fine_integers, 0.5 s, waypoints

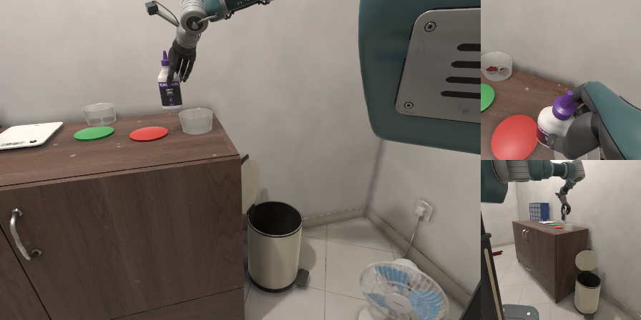R 707 -340 975, 30 25 -92, 64 -77 0, 35, tips 15 22 124, 21 72 125, 4 72 126, -13 67 122, -28 69 109. Camera 84 288 1119, 46 -77 -45, -86 -50 -2
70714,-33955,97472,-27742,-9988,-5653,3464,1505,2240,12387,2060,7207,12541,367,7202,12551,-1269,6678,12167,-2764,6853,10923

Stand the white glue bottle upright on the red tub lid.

76535,-28158,93461,-28594,-8177,-5919,2004,1578,4639,11690,2022,5892,12225,408,6507,12336,-1237,6380,12089,-2750,6903,10921
